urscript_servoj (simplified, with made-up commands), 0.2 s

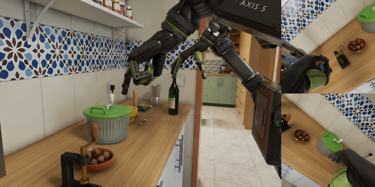R joints 138 19 -83 102 -78 98 -96, 360 -2 1227, 0 0 -100, 100 0 0, 96, tips 15 -12 123, 21 106 124, 4 106 125, -13 107 122, -28 104 102. L joints 0 117 33 100 109 -81 25, 406 389 1215, 0 -1 -100, -100 -2 0, 0, tips 33 -78 95, 29 -110 121, 5 -40 64, -10 -37 59, -22 -38 55. Torso joints 372. Camera 272 831 1294, 32 -93 -17, -94 -33 1
right: servoj([2.4037, 0.3396, -1.4513, 1.7859, -1.3571, 1.7070, -1.6701])
right: rq_move(0)
right: set_thumb([0.015, -0.012, 0.123])
right: set_index([0.021, 0.106, 0.124])
right: set_middle([0.004, 0.106, 0.125])
right: set_ring([-0.013, 0.107, 0.122])
right: set_little([-0.028, 0.104, 0.102])
left: servoj([-0.0035, 2.0352, 0.5815, 1.7379, 1.9056, -1.4055, 0.4313])
left: rq_move(255)
left: set_thumb([0.033, -0.078, 0.095])
left: set_index([0.029, -0.110, 0.121])
left: set_middle([0.005, -0.040, 0.064])
left: set_ring([-0.010, -0.037, 0.059])
left: set_little([-0.022, -0.038, 0.055])
set_torso([0.372])

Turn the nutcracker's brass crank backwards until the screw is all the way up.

right: servoj([2.4032, 0.3408, -1.4513, 1.7865, -1.3572, 1.7067, -1.6706])
left: servoj([-0.1101, 2.1292, 0.5786, 1.7445, 1.8998, -1.3121, 0.5495])
left: set_index([0.029, -0.111, 0.121])
